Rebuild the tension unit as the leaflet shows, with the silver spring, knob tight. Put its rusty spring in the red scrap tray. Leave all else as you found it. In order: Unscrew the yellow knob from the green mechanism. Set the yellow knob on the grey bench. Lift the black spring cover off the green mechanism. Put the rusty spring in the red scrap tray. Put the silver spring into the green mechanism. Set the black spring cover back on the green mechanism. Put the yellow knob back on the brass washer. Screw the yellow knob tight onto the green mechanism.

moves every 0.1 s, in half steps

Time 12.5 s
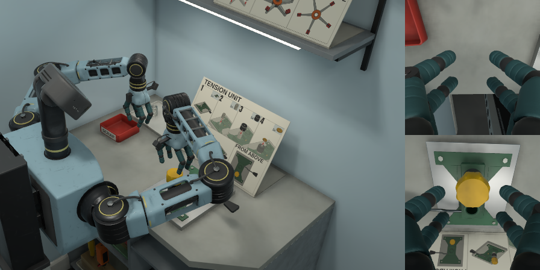C535 R498748560500600500426500568062t519461631i519539631m481539631r481461631e526706490 L462751626500600500570500428038t519527631i519473631m481473631r481527631e387710621

hold
R499504497 L498498496
R501512498t500508500i500488499m500488499r500512499
R501524498t500503500i500497500m500497500r500503500 L499498497
R501532498t500512499i500483498m500483498r500517498
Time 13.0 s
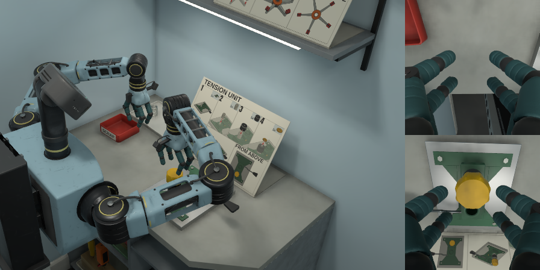C535 R498750560500600500426500568051t519465631i519533631m481533631r481467631e526707490 L462751625500600500570500428038t519527631i519473631m481473631r481527631e387710621

R501540498t500498500i500503500m500503500r500497500
R501546498
R501544498
R499538497t500507500i500495500m500495500r500505500
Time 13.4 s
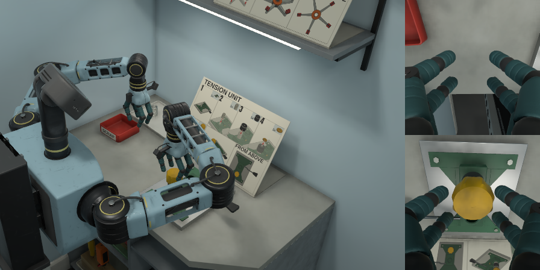C535 R498757560500600500426500567054t519464631i519534631m481534631r481466631e527711490 L462751625500600500570500428038t519527631i519473631m481473631r481527631e387710621

R499528497t500512500i500489500m500489500r500511500
R499518497t500512500
R499510497t500506499i500489498m500489498r500511498
Rt500514495i500475491m500474491r500525491
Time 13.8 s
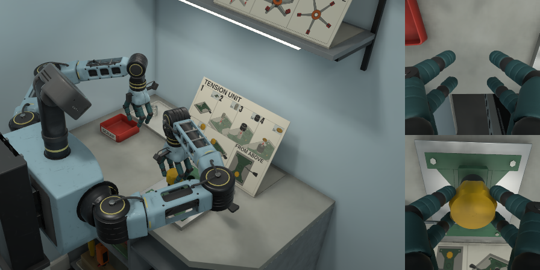C535 R498761560500600500426500568037t519474631i519527631m481529631r481472631e527712490 L462751625500600500570500428038t519527631i519473631m481473631r481527631e387710621

Rt500524490i500461481m500460481r500539481
Rt500526489i500459479m500458478r500541478
Rm500459479
R499502497500492500500t499524490r500540479
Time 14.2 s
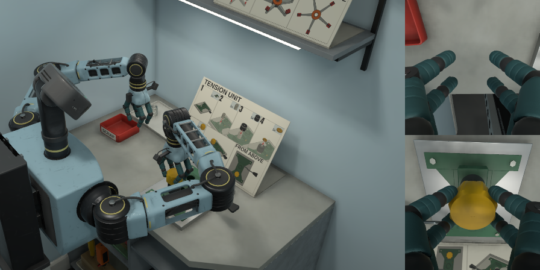C535 R498761560500600500426500567033t519476630i519526630m481527630r481474630e527712490 L462751625500600500570500428038t519527631i519473631m481473631r481527631e387710621

R499502497500452500500 L499498497
R499502497500408500500
R499502497500376500500
R499502497498362499500
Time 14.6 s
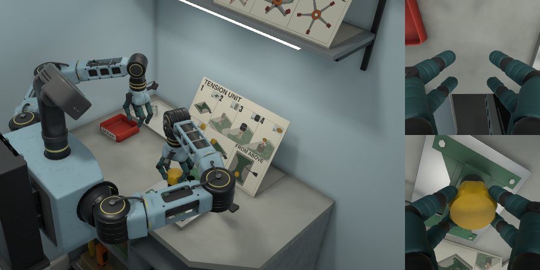C535 R498761560500600500402499519033t519476630i519525630m481527630r481474630e527713489 L462751625500600500570500428038t519527631i519473631m481473631r481527631e387710621

R498502496499358497500
R498502496501358498500
R498502496500358500500
R498502496498358499500
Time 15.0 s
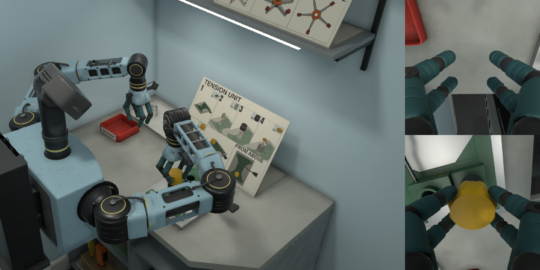C535 R498761560500600500421500438033t519476630i519525630m481526630r481474630e527714490 L462751625500600500570500428038t519527631i519473631m481473631r481527631e387710621

R498502496498356499500
R498502496500356500500
R498502496500358500500
R496502495501358498500
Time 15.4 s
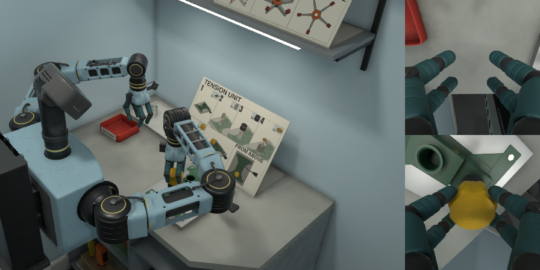C535 R498761561500600500496500400033t519476630i519525630m481526630r481474630e527715490 L462751625500600500570500428038t519527631i519473631m481473631r481527631e387710621

R496502495501358498500
R496502495500358500500
R497502493500358500500
R497502493500356500500
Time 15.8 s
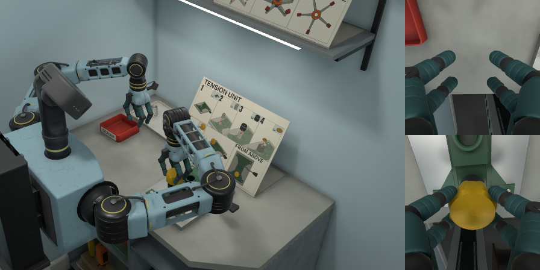C535 R498761561500600500566500425033t519476630i519525630m481526630r481474630e527715490 L462751626500600500570500428038t519527631i519473631m481473631r481527631e387710621

R497502493500356500500
R497502493500358500500
R499502494500358500500
R499502494500358500500
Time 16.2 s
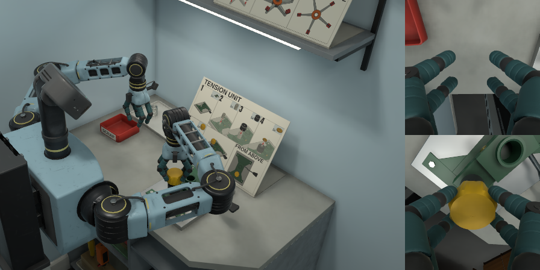C535 R498761561501600500599499512033t519476630i519525630m481526630r481474630e527716490 L462751626500600500570500428038t519527631i519473631m481473631r481527631e387710621

R499502494500358500500
R499502494499358502500
R499502494499358502500
R499502494500358500500
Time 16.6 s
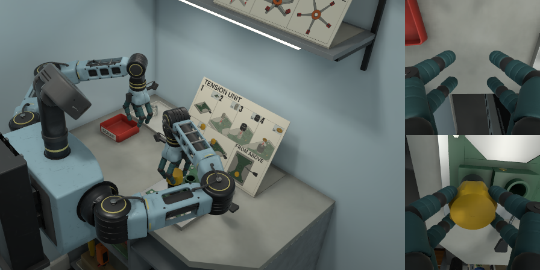C535 R498761561500600500555500583033t519476630i519525630m481526630r481474630e527716490 L462751625500600500570500428038t519527631i519473631m481473631r481527631e387710621

R501502496500358500500
R501502496500364500500t499518493i500469486m500468486r500532486
R501502496498402499500t500506498i500489497m500488497r500512497
R501502496500444500500t500499500i500501500m500501500r500499500
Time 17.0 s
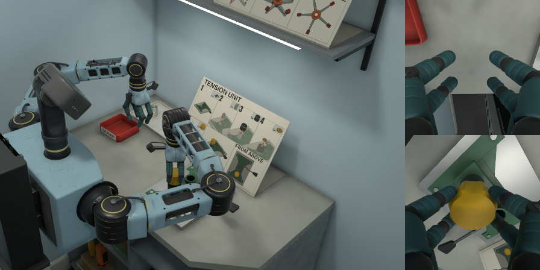C535 R498761560500600501487500599035t519475630i519526630m481527630r481473630e527717490 L462751625500600500570500428038t519527631i519473631m481473631r481527631e387710621

Rt500497500i500503500m500503500r500497500
Rt500495500i500504500m500504500r500495500
Rt500491501i500507500m500507500r500492500
R499500497498508499500t499492501i500508500m500508500
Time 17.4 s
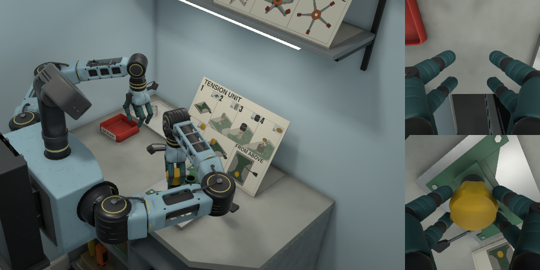C535 R498761560500600501481499598044t519470630i519531630m481532630r481469630e527717490 L462751625500600500570500428038t519527631i519473631m481473631r481527631e387710621

R499500497500548500500i500506501m500505501r500496501
R499498497500594500500t499498501i500502501m500501501e499494502
R499500497500626500500
R499498497500638500500i500499500
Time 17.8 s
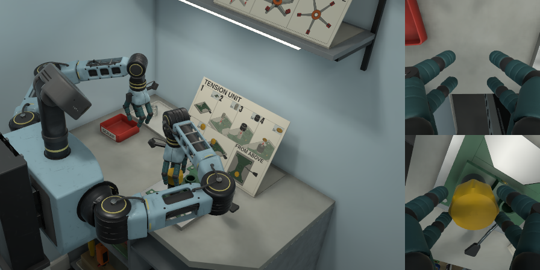C535 R498761560500600500537500593055t518465631i519535631m481536631r481465631e527716490 L462751625500600500570500428038t519527631i519473631m481473631r481527631e387710621

R499500497502640501500m500499500
R499498497502642501500
R499498497500642500500
R499498497500642500500
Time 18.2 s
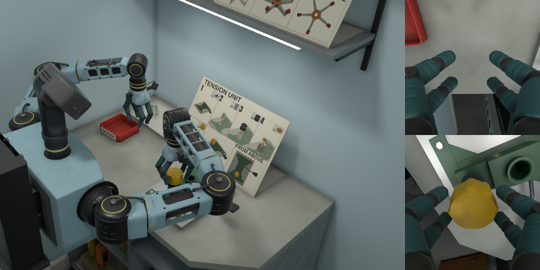C535 R498761560500600500595500532054t518465631i519535631m481535631r481465631e527716490 L462751625500600500570500428038t519527631i519473631m481473631r481527631e387710621

R498500499500642500500
R499500497501642498500e499492502
R499500497500642500500
R499498497500640500500
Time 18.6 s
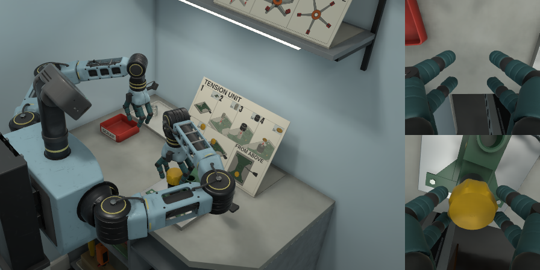C535 R498761560500600500591500458054t518465631i519535631m481535631r481465631e527715490 L462751625500600500570500428038t519527631i519473631m481473631r481527631e387710621

R499498497500640500500
R499500497501642498500
R499500497501642498500
R499500497500642500500
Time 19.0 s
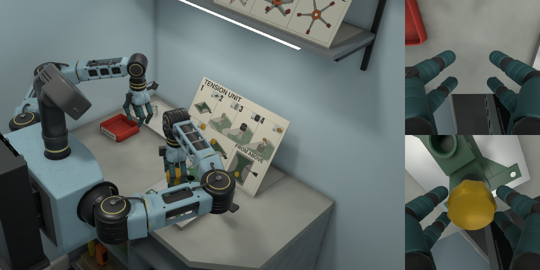C535 R498761560500600500516500401054t518465631i519535631m481535631r481465631e527715490 L462751625500600500570500428038t519527631i519473631m481473631r481527631e387710621

R499498497500642500500
R499498497500642500500
R499498497500642500500
R498500499500642500500
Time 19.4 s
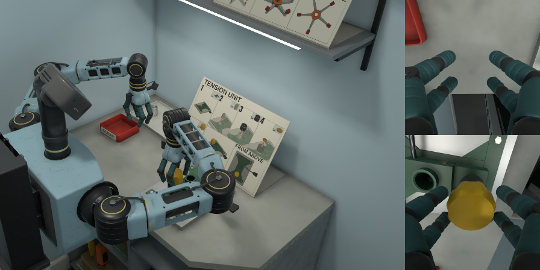C535 R498761560500600500435500424054t518465631i519535631m481535631r481465631e527715490 L462751625500600500570500428038t519527631i519473631m481473631r481527631e387710621

R498500499500642500500e499492502
R499500497500642500500
R499498497500640500500
R499498497500634500500t500506500i500495500m500495500r500505500
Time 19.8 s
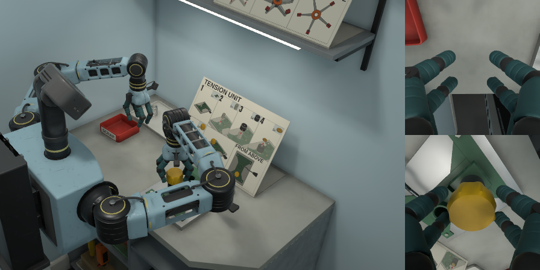C535 R498761560500600500400500501054t518465631i519535631m481535631r481465631e527713490 L462751625500600500570500428038t519527631i519473631m481473631r481527631e387710621

R499498497500596500500t500510500
R499500497500554500500t500505500i500495500m500495500r500505500
Rt500506500i500495500m500495500r500505500
Rt500501500i500495500m500495500r500505500
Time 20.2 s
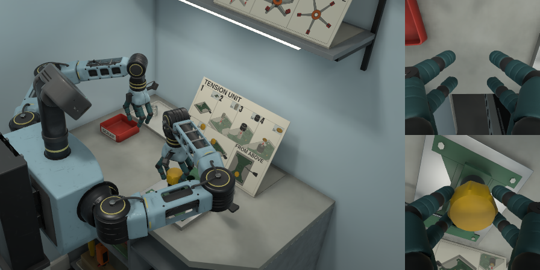C535 R498761560500600500406500534041t518472632i519529631m481530631r481470631e527713490 L462751625500600500570500428038t519527631i519473631m481473631r481527631e387710621

Ri500498500m500498500r500501500
Rt500512496i500484495m500482495r500517495
Rt500522492i500470488m500467487r500532487
R499498497502492501500t500527489i500464483m500461482r500539482
R499498497502452501500t500523491i500467486m500464484r500535485
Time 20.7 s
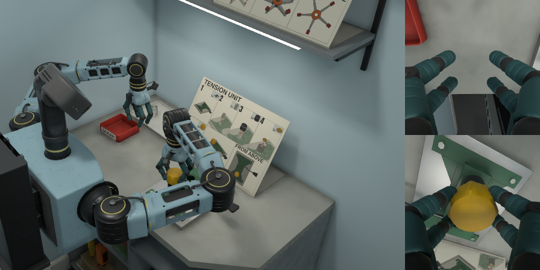C535 R498762560500600500405500530034t519475630i519525630m481527631r481474630e527713490 L462751625500600500570500428038t519527631i519473631m481473631r481527631e387710621

R499496497500406500500t500519493i500472489m500469488r500530488
R498496499501374498500t500513496i500480494m500477493r500522493
R497496498501362498500t500515496i500478493m500475492r500524492
R497496498500360500500t499517495i500475491m500472490r500527491
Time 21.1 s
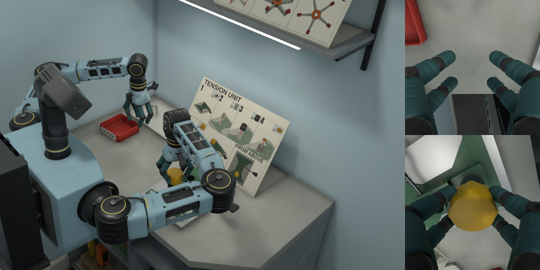C535 R498762560500600500405500468034t519475630i519526630m481527631r481473631e527714489 L462751625500600500570500428038t519527631i519473631m481473631r481527631e387710621

R497496498498358499500t499519493i500472489m500469487r500530488
R497498498500358500500m500470488
R498496496500358500500t500519494i500473490r500529489
R496496495500358500500m500471489
